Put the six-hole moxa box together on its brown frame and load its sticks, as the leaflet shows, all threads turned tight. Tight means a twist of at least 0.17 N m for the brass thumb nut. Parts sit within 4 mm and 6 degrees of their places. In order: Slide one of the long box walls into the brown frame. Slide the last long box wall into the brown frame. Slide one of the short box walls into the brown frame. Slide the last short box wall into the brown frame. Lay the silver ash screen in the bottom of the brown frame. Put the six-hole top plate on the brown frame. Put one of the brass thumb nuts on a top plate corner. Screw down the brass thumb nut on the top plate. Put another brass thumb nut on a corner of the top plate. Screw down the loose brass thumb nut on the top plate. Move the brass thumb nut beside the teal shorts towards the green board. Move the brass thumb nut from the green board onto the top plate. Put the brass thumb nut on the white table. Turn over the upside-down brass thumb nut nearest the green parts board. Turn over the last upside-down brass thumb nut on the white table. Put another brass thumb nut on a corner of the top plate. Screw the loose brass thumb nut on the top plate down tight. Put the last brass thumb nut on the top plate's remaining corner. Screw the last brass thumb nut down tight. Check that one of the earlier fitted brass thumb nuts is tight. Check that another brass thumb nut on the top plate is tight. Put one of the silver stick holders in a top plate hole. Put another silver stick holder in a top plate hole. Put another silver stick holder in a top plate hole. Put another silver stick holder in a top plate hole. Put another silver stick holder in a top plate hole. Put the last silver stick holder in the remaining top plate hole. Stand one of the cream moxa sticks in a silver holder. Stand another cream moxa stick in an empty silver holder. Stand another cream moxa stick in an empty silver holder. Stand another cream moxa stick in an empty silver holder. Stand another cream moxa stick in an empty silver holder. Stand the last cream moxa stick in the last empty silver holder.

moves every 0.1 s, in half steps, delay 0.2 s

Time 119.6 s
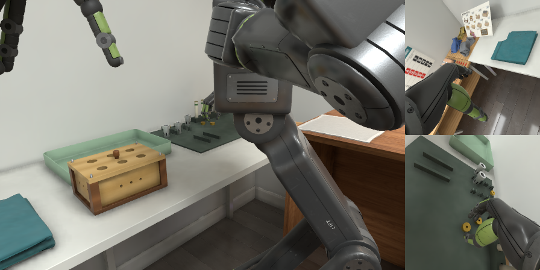C518 R506597613499600500410499456036t515521624i524572625m506572625r490540566l479539560e558535562 L457505333500600500599500511096t515512623i521394624m504394625r487393622l472396602e532507310

R496498497
hold
hold
hold
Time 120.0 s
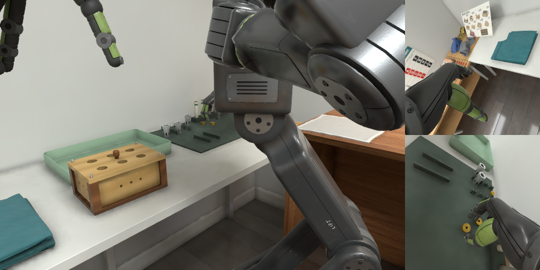C518 R506597612499600500410499456036t515521624i524572625m506572625r490540566l479539560e558535562 L457505333500600500599500511096t515512623i521394624m504394625r487393622l472396602e532507310

R500510500
R500520500503500501500
R500526500
R500526500
R497516499
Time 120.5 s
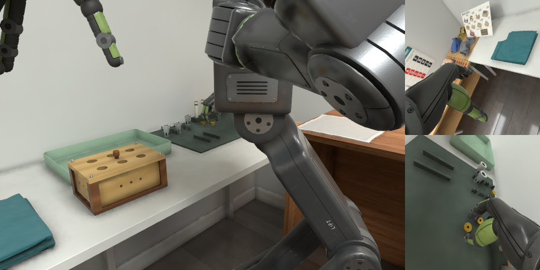C518 R506600612499600501410499456036t515521624i524572625m506572625r490540566l479539560e557537561 L457505333500600500599500511096t515512623i521394624m504394625r487393622l472396602e532507310

hold
hold
Rt500505500i500495500m500495500
hold
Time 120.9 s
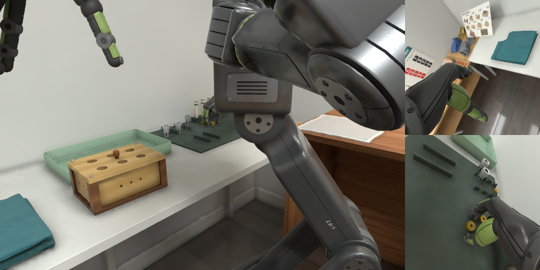C518 R506603612499600501410499456035t515521624i524572625m506572625r490540566l479539560e556538561 L457505333500600500599500511096t515512623i521394624m504394625r487393622l472396602e532507310

Rt500505500i500495500m500495500
Rt500504500i500495500m500495500
Rt500504500i500495500m500495500
Rt500504500i500495500m500495500
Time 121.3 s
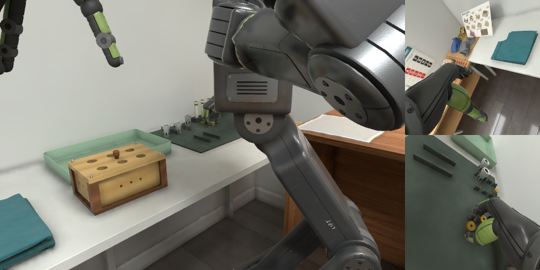C518 R506603612499600501410499456025t515527624i524567625m506567625r490540566l479539560e556538561 L457505333500600500599500511096t515512623i521394624m504394625r487393622l472396602e532507310

Rt500499500i500495500m500499500
Ri500494500
Rt500505499i499498499m500497499
Rt501514497i499497498m500494498r500501498l500501498
